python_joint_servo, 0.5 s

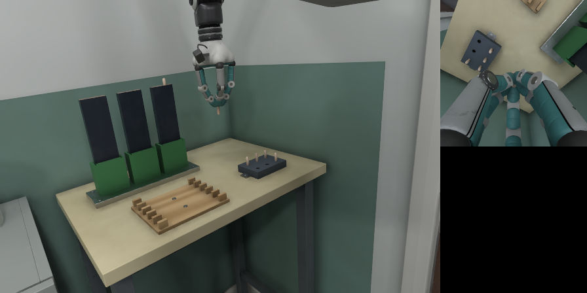R joints 44 54 83 0 43 -4, 504 -425 205, 0 0 -100, 76 -65 0, 2, tips 0 -8 146, 8 -3 147, 6 8 147, -6 8 146, -9 -2 148. Torso joints 861. Base. Camera 86 246 337, 51 -80 -31, -86 -50 -10
arm.servo_j([0.764, 0.939, 1.447, 0.001, 0.756, -0.063])
arm.gripper.move(0.002)
arm.move_thumb(0.000, -0.008, 0.146)
arm.move_index(0.008, -0.003, 0.147)
arm.move_middle(0.006, 0.008, 0.147)
arm.move_ring(-0.006, 0.008, 0.146)
arm.move_little(-0.009, -0.002, 0.148)
torso.move(0.861)
base.move(0.000, 0.000, 0.000)

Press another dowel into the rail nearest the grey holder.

arm.servo_j([0.631, 0.927, 1.256, 0.002, 0.962, 0.070])
arm.gripper.move(0.005)
arm.move_thumb(0.000, 0.007, 0.136)
arm.move_index(-0.015, 0.005, 0.129)
arm.move_middle(-0.008, -0.010, 0.131)
arm.move_ring(0.007, -0.009, 0.132)
arm.move_little(0.016, 0.003, 0.130)
